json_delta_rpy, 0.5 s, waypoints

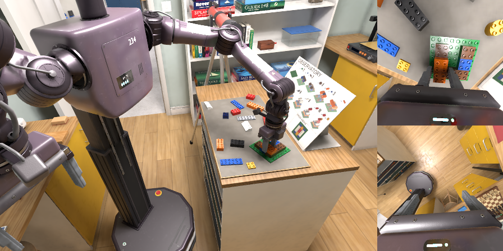R 284 -419 1248, 0 0 -100, 0 -100 0, 110. L 565 263 873, 0 0 -100, 53 85 0, 41. Base. Camera 595 -482 1557, -39 68 -62, 90 44 -8

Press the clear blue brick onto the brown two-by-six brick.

{"right": {"position": {"x": 0.9, "y": 0.1, "z": -0.3}, "rotation": {"roll": 0.0, "pitch": -0.1, "yaw": 0.0}}, "left": {"position": {"x": -39.6, "y": 30.5, "z": 27.9}, "rotation": {"roll": -0.3, "pitch": 0.0, "yaw": -6.6}, "grip": 0.43}, "base": {"forward": -0.2, "left": -0.1, "turn_left": 0.0}}
